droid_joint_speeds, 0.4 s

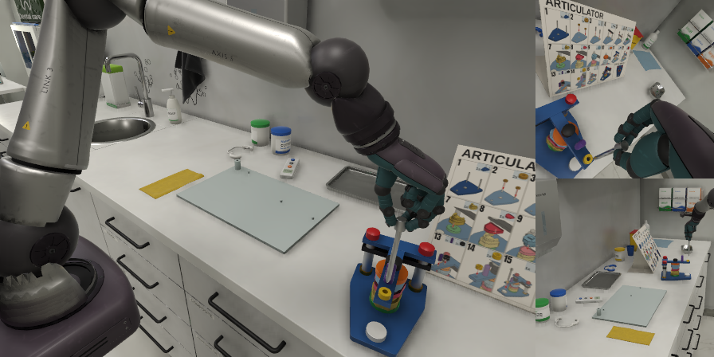R joints -7 30 -72 97 42 39 -20, 416 -390 273, 0 -1 -100, 53 -85 1, 8, tips 15 34 124, 23 56 125, 6 59 125, -10 43 56, -22 42 51. Torso joints 680. Base. Camera -4 -484 549, 68 56 -48, 63 -77 -1

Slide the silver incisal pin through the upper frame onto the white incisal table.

[-0.01, 0.00, -0.01, 0.01, -0.01, 0.00, 0.01, 1.00, 0.000, 0.000, 0.000, 0.000, 0.000, 0.000, 0.000, 0.000, 0.000, 0.000, 0.000, 0.000, 0.000, 0.000, 0.000, 0.000, 0.000, 0.000, 0.000]
